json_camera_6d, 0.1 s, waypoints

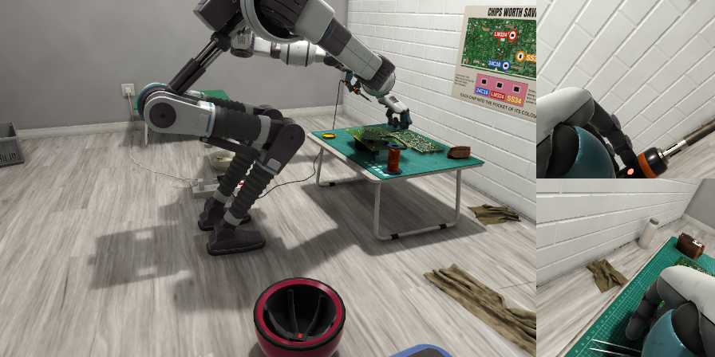R 615 -235 1913, 17 87 46, 52 31 -80, 10, tips 24 37 133, 26 79 135, 8 54 93. L 460 -489 2175, 15 71 69, -90 39 -21, 17, tips 22 -38 154, 32 -76 153, 5 -76 152. Base. Camera 843, -2 -92 -39
{"right": {"position": [0.615, -0.235, 1.913], "rotation": [0.838, -0.376, 0.396, 0.517, 0.315, -0.796], "gripper": 0.010, "thumb": [0.024, 0.037, 0.133], "index": [0.026, 0.079, 0.135], "middle": [0.008, 0.054, 0.093]}, "left": {"position": [0.460, -0.489, 2.175], "rotation": [0.421, 0.585, -0.694, -0.895, 0.392, -0.213], "gripper": 0.017, "thumb": [0.022, -0.038, 0.154], "index": [0.032, -0.076, 0.153], "middle": [0.005, -0.076, 0.152]}, "base": [0.000, 0.000, 0.000]}

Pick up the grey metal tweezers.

{"right": {"position": [0.615, -0.227, 1.916], "rotation": [0.834, -0.380, 0.400, 0.523, 0.315, -0.792], "gripper": 0.009, "thumb": [0.024, 0.037, 0.133], "index": [0.027, 0.079, 0.135], "middle": [0.008, 0.054, 0.093]}, "left": {"position": [0.461, -0.490, 2.173], "rotation": [0.417, 0.583, -0.698, -0.897, 0.388, -0.212], "gripper": 0.002, "thumb": [0.023, -0.056, 0.149], "index": [0.031, -0.068, 0.150], "middle": [0.006, -0.070, 0.149]}, "base": [0.000, 0.000, 0.001]}
